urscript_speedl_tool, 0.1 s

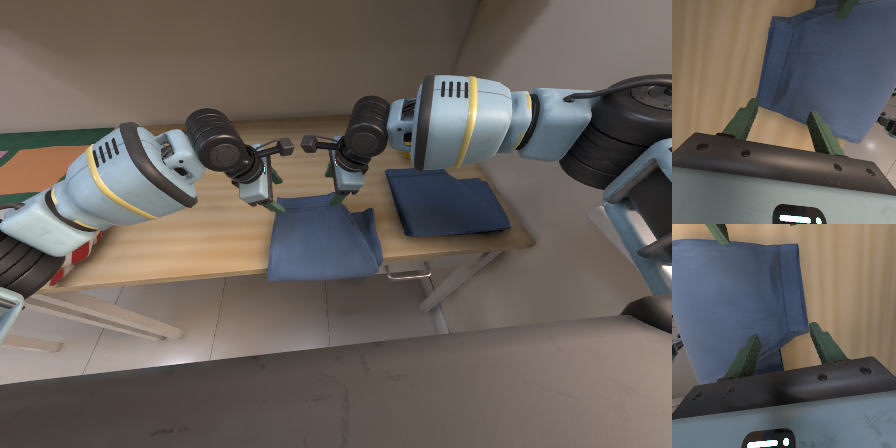R -11 395 397, -31 91 26, -15 -32 94, 69. L -141 396 375, 21 92 33, 14 30 -94, 68. Base. Head -6 54. Camera 1303, 0 81 59, 100 0 0

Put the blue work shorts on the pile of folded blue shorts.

speedl(in_tool([0.000, 0.000, 0.000, 0.00, 0.00, 0.00]), a=5) # right
rq_move(96) # right
speedl(in_tool([0.000, 0.000, 0.000, 0.00, 0.00, 0.00]), a=5) # left
rq_move(96) # left
set_base([0.004, -0.001, 0.00])
set_head([0.00, 0.00])
